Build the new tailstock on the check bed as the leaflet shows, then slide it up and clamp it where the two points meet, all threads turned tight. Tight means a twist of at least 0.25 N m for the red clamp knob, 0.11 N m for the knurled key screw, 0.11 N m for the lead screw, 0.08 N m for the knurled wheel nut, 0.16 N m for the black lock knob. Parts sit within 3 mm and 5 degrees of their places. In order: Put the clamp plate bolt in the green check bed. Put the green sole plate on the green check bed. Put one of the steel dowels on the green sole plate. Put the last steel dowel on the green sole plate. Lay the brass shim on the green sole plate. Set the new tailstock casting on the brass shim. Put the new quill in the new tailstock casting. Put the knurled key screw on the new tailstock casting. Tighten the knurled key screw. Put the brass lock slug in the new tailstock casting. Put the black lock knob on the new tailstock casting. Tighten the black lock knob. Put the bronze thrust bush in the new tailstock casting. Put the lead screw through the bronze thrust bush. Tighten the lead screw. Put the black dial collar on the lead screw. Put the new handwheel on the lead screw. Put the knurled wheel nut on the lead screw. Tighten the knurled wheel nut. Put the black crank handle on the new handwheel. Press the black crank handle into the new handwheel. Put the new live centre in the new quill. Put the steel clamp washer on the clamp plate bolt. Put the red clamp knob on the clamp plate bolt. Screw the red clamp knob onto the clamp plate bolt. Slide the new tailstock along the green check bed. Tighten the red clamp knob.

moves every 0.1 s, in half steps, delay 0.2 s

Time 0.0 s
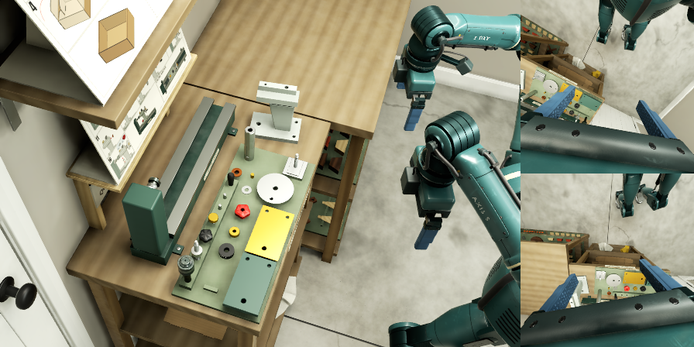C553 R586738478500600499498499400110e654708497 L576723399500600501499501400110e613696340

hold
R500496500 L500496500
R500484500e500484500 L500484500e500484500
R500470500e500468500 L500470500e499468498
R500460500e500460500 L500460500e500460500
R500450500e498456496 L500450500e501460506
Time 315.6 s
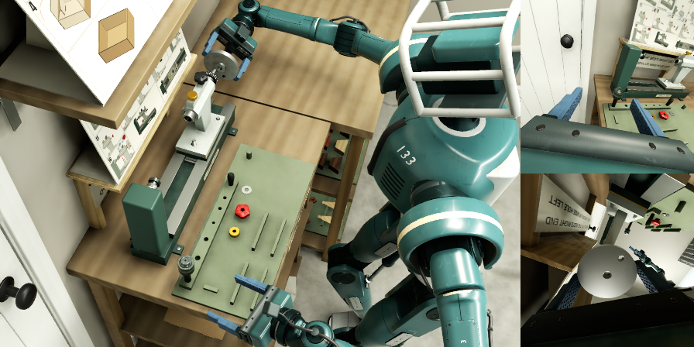C553 R484779547467503406576560475095e569769567 L492782389420527553555499583086e592747313

hold
hold
R500500496
R499500492497498499500
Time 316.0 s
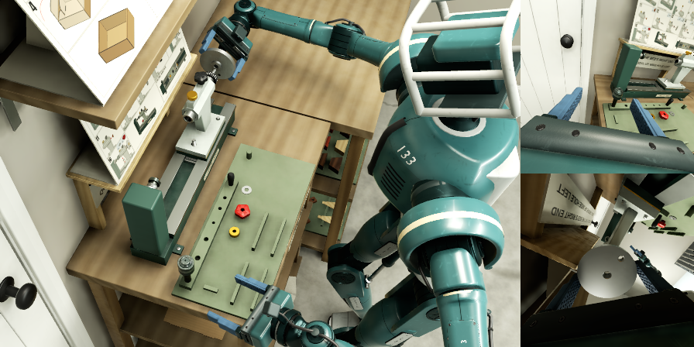C553 R482778547468501405572565476095e567770565 L492782389420527553555499583086e592747313

R496498491
R495498489499500498500
R497498488
R498498490499500498500
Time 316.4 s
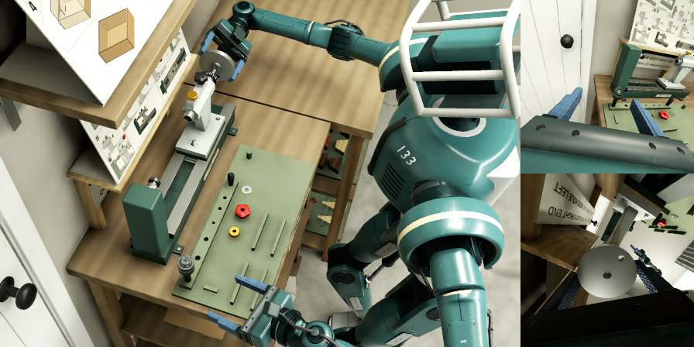C553 R482778545469500405573564476095e567770565 L492782389420527553555499583086e592747313

R498500490
R497500488
R497498488499500498500
R496498491
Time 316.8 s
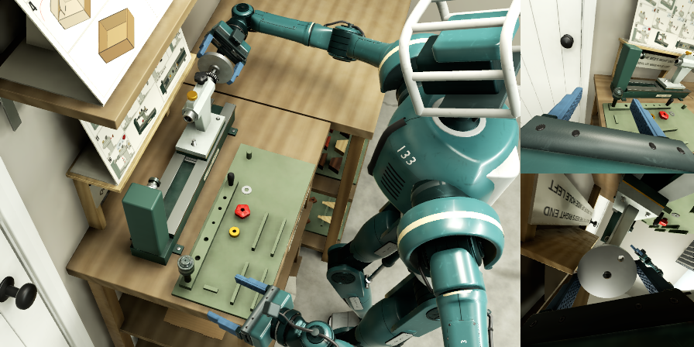C553 R481778543469500405574563476095e567771565 L492782389420527553555499583086e592747313

R496500491
R497500488
R497500488
R500500500
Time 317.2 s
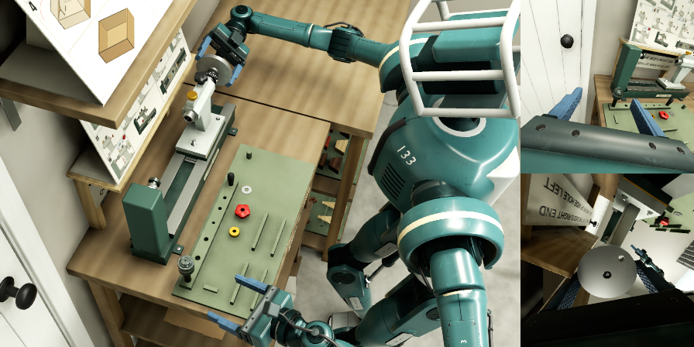C553 R481778541469500405574562476095e567771564 L492782389420527553555499583086e592747313

hold
R501498506
hold
hold
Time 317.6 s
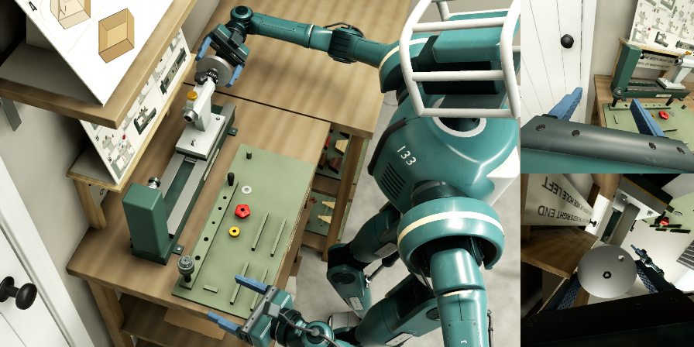C553 R481778540469500405574562475095e567772564 L492782389420527553555499583086e592747313

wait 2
R498498496
R496498491
R495498489501500502500
R495498489
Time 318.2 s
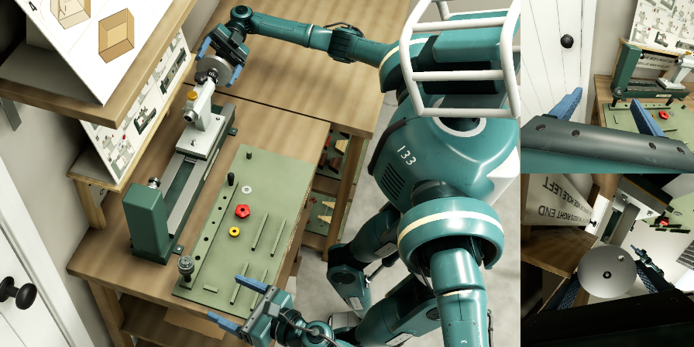C553 R480778540469500405574562476095e567772564 L492782389420527553555499583086e592747313

R495498489
R496498491
hold
R499498498
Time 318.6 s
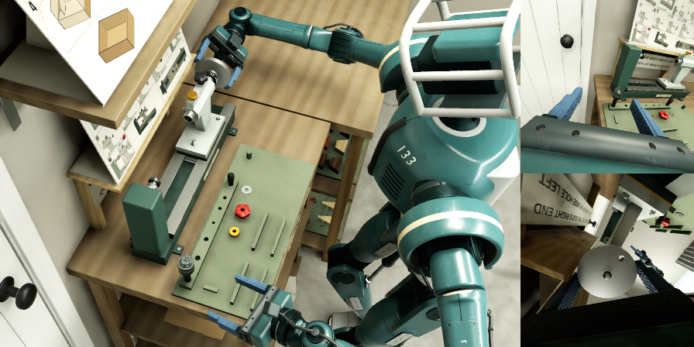C553 R480778538469501405574563476095e567772564 L492782389420527553555499583086e592747313

hold
hold
R500500500500500500513
hold
hold
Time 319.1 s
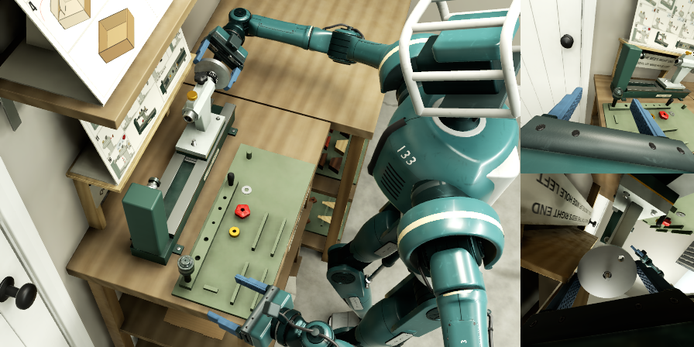C553 R479778537469501405574563476095e567772564 L492782389420527553555499583086e592747313

hold
R502502505
R506500519
R512500532500500500460
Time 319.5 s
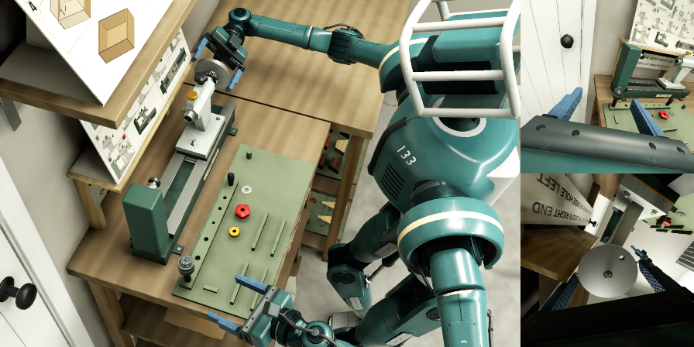C553 R479778537469501405574563476108e567772564 L492782389420527553555499583086e592747313

R517502538502500499460
R524506533504500498460
R529508520510500498460
R532512508514500496460
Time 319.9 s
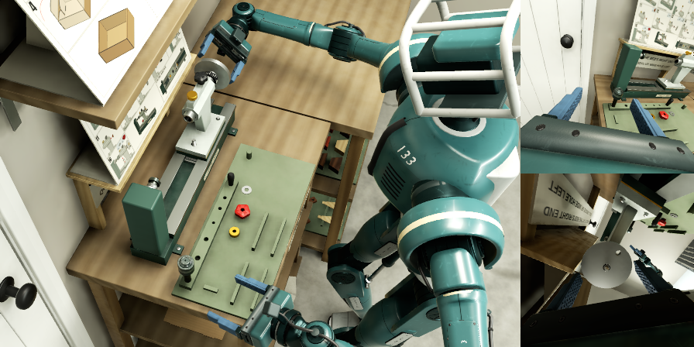C553 R483778544469501405574563476089e567771565 L492782389420527553555499583086e592747313

R532514503514500496466
R532514499514498496500e538484522
R531514495515498495500
R529516491515500495500
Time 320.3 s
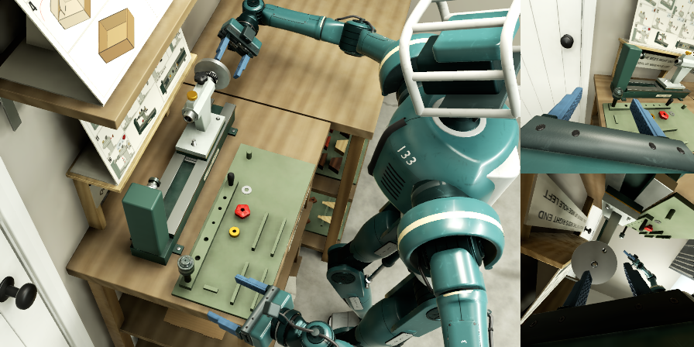C553 R490781546469511406576563482053e575770569 L492782389420527553555499583086e592747313

R527518488516500497500
R528518485516500497500
R525516482515500495500
R528522464523498492500
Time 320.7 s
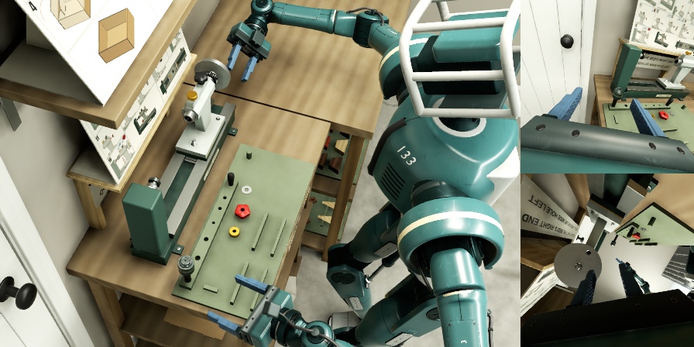C553 R496784544470524408577562491042e583766573 L492782389420527553555499583086e592747313

R537536435537498490500
R540542412544498487500e533432525
R531540403543498488500
R519536400541500488500
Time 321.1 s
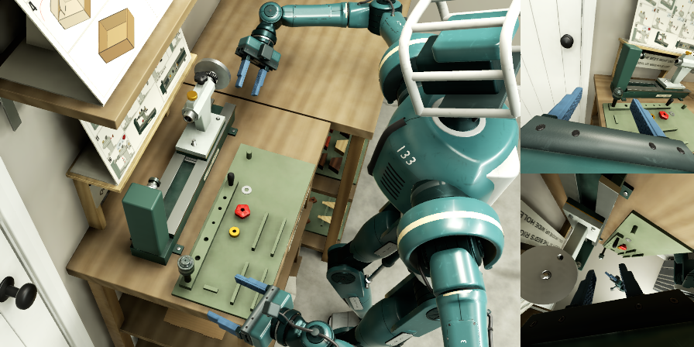C553 R503791533473546415582558505042e592758577 L492782389420527553555499583086e592747313

R509532397539500489500
R501526399537498490500
R493524400534498489500
R486524401535500491500
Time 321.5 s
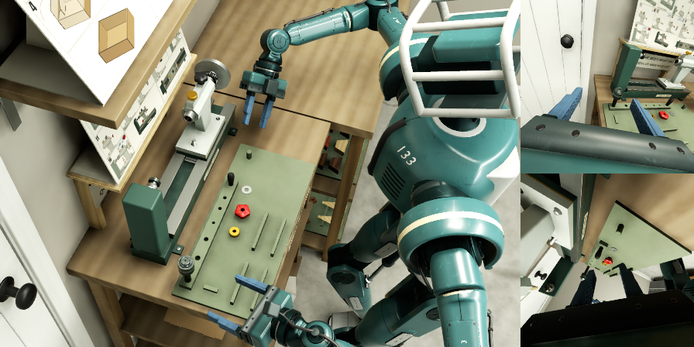C553 R507798511479572433586546522042e589755578 L492782389420527553555499583086e592747313

R485524402535500491500
R483526403535500491500
R481528403535500491500
R479530404534500489500
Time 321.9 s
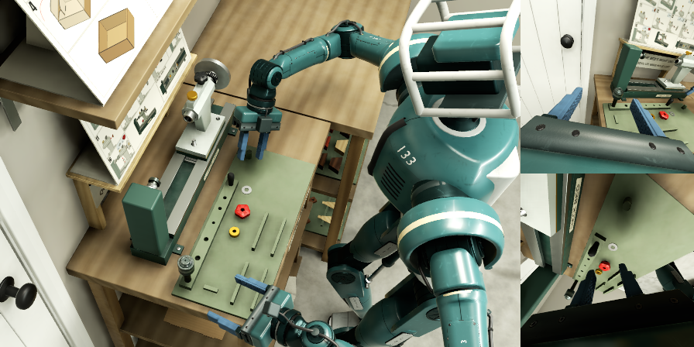C553 R504804488486588455589531534042e568769566 L492782389420527553555499583086e592747313

R477532405534498489500
R478538407533498490500
R479544409531498491500
R482542420527498492500
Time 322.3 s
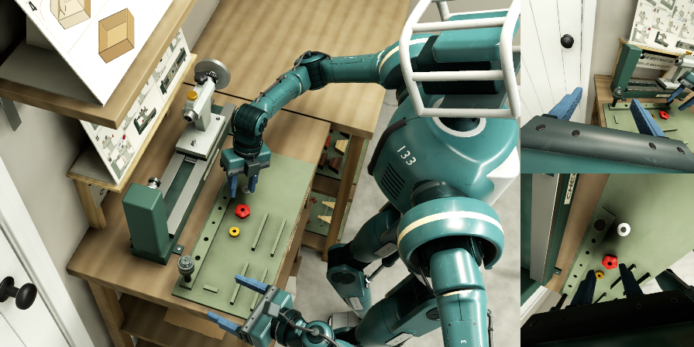C553 R499811467494598480590514542042e544775543 L492782389420527553555499583086e592747313

R488536440521500493500
R494524463512500497500
R498510486
hold
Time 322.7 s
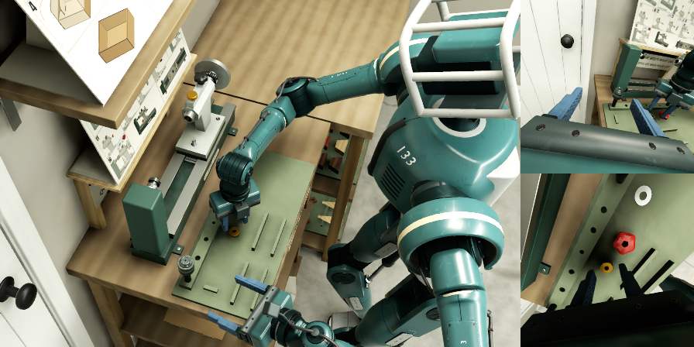C553 R496819451501600499590500543042e533774518 L492782389420527553555499583086e592747313

hold
hold
R500510500
R501520502502500499500
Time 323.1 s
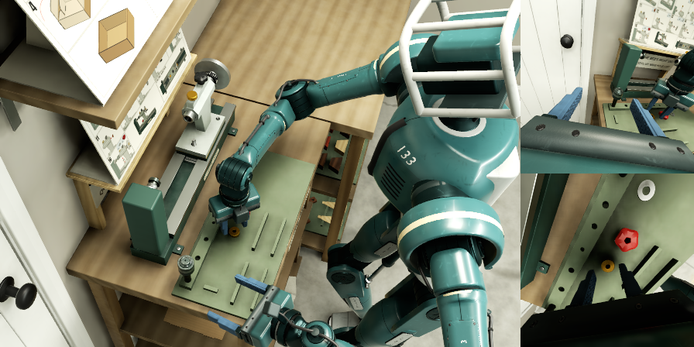C553 R496820450500600500590500544042e532774516 L492782389420527553555499583086e592747313

R502522504
R501518502
R500516500
R500516500
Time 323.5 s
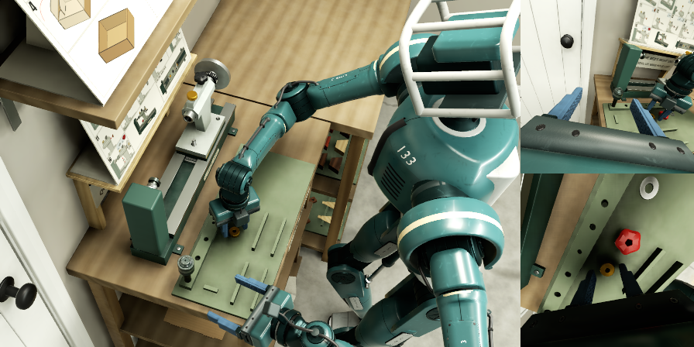C553 R496824451501600501590499544042e533775516 L492782389420527553555499583086e592747313

R499510498
hold
R500500500
R501500502500500500460
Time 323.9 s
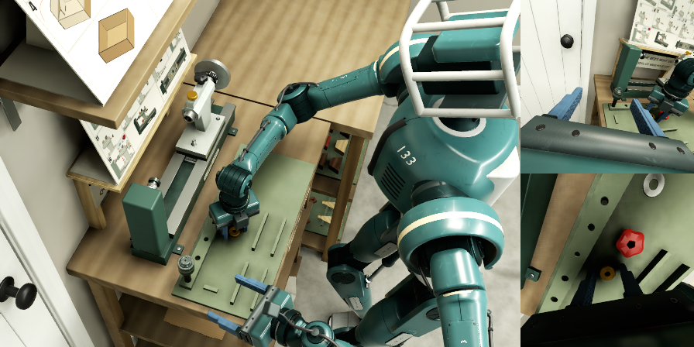C553 R496826451501600501590499544042e534776515 L492782389420527553555499583086e592747313

R501500502500500500460
R500500500499500498460
hold
hold
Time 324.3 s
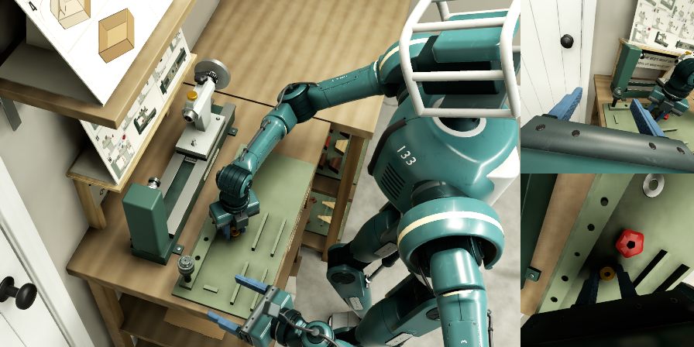C553 R496826451501600501590499544027e534777516 L492782389420527553555499583086e592747313

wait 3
R500488500
R501472502498500501500
R501454517493500503500
R501442537487498506500
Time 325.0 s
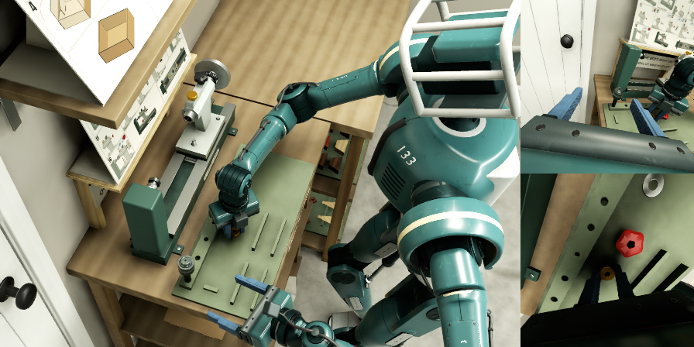C553 R496825451501600500590499544026e534776516 L492782389420527553555499583086e592747313

R504438562479498507500
R508440577471498509500
R510444585467498510500
R511450589467498510500
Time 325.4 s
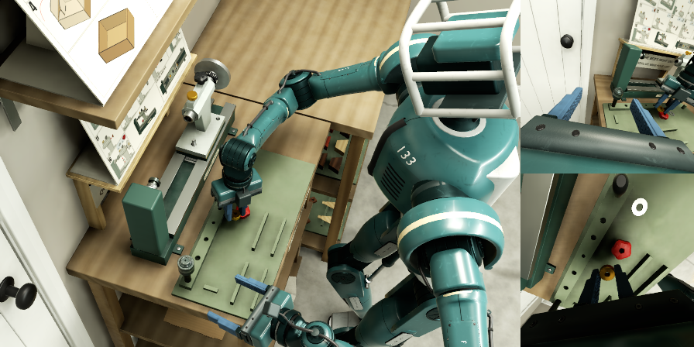C553 R497814459497599490589507544026e536774528 L492782389420526554555499583086e592747313

R513458593467498510500
R514464595466498513500
R515470596466496513500
R516474596464496512500
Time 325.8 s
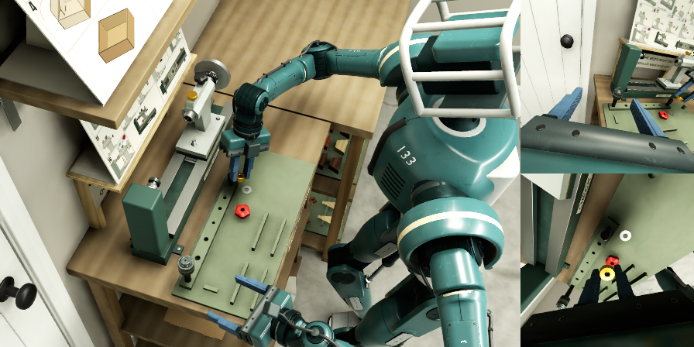C553 R499802479489593465588526541026e552772553 L492782389420526554555499583086e592747313

R516474596464498512500
R514474599464498514500
R512476600464498514500
R509476599462498513500
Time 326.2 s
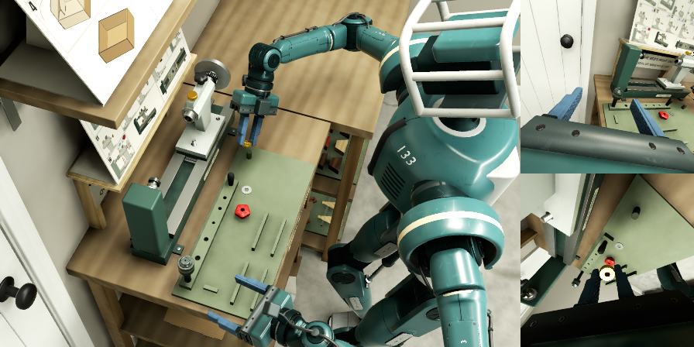C553 R503796500481579441583544533026e576764572 L492782389420527554555499583086e592747313

R500472598459498516500
R492468600457498517500
R478464598455498518500
R462462591452498519500
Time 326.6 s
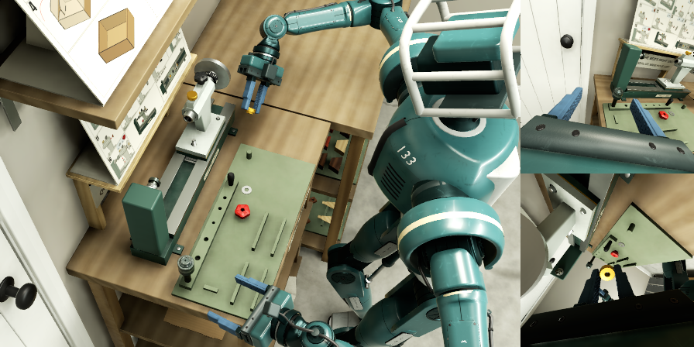C553 R504790523474556421577561518026e592754579 L492782389420526554555499583086e592747313

R439462573452498519500
R422466550455498518500
R425474523464498514500
R438484504475498509500
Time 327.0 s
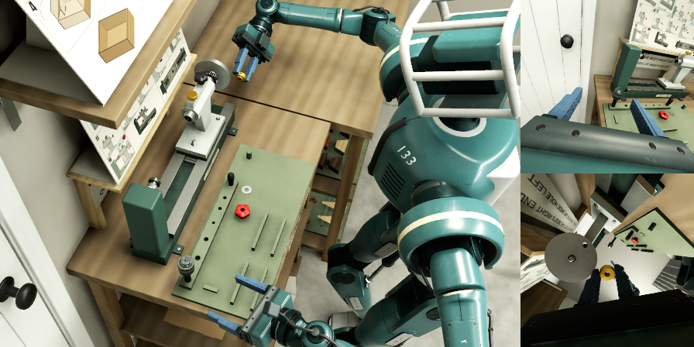C553 R496782544468521407567574493026e585767573 L492782389420527553555499583086e592747313

R463490495489498505500
hold
hold
hold
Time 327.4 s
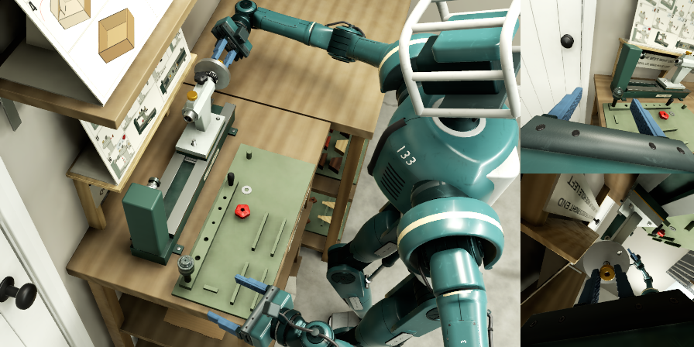C553 R483778547468500405561576479026e566771564 L492782389420527553555499583086e592747313

hold
R498500495
R498500490497500499500
R497500488e503498503
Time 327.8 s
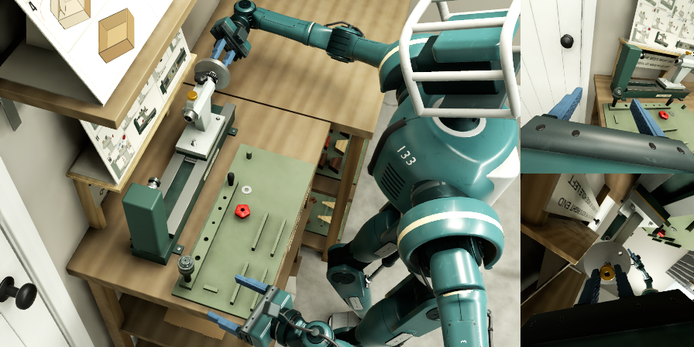C553 R483778547468500405561576480026e566771564 L492782389420527553555499583086e592747313

R497500488e503498503
R498500490
R498500490
R497500488
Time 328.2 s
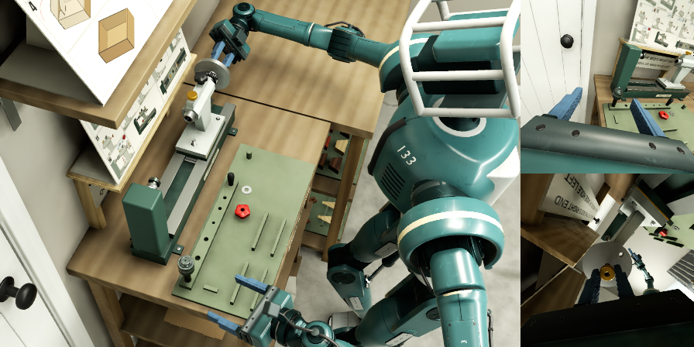C553 R482778544468499405562576479026e567771564 L492782389420527553555499583086e592747313

R498500490
hold
R500500500
hold
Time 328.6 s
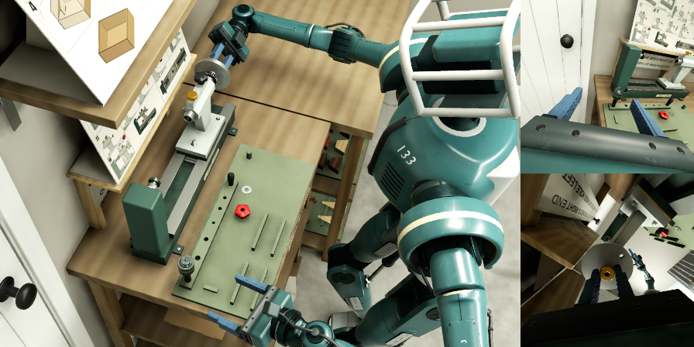C553 R481778543468499405562576479026e567772564 L492782389420527553555499583086e592747313

hold
hold
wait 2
R500500500485500456500
R500500500469500411500
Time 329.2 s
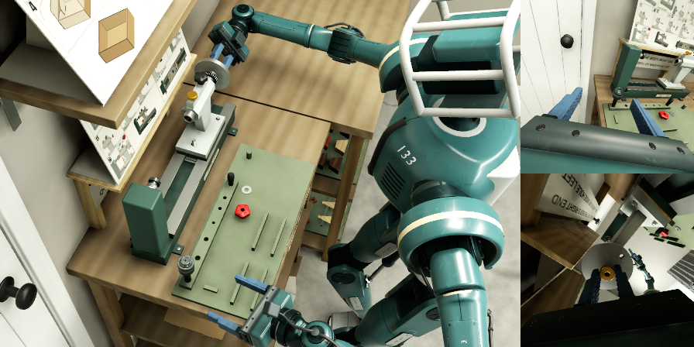C553 R481778543468499405562576479026e567772564 L492782389420527553555499583086e592747313

R500498500465498397500
R500498500465498397500
R502498499465498397500
R502498499465498397500e502502499
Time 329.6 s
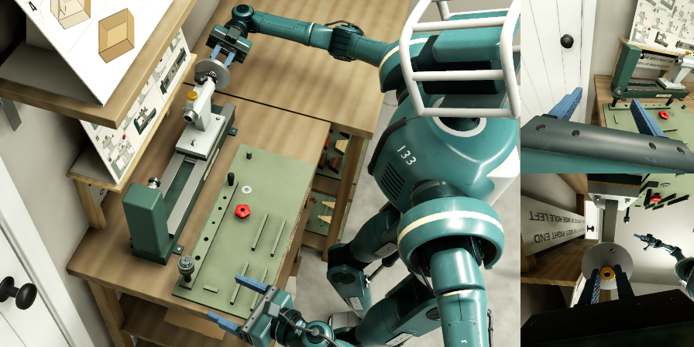C553 R481778543468499405593519469026e567771565 L492782389420527553555499583086e592747313

R500498500465498397500
R500500500465498397500e498502496
R500500500465498397500
R500500500465498397500e498500496
